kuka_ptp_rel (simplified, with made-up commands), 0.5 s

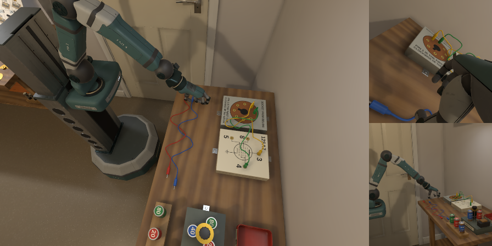R joints 5 19 117 3 6, 610 -27 858, 8 5 -100, 98 -16 7, 38, tips 15 11 114, 15 84 115, 6 44 74. Torso joints 491. Base. Camera 675 -560 1556, -13 50 -85, 98 17 -5

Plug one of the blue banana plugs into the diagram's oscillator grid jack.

PTP_REL {A1 -5.04, A2 -0.71, A3 4.31, A4 -1.65, A5 -7.73}
GRIP(37.7)
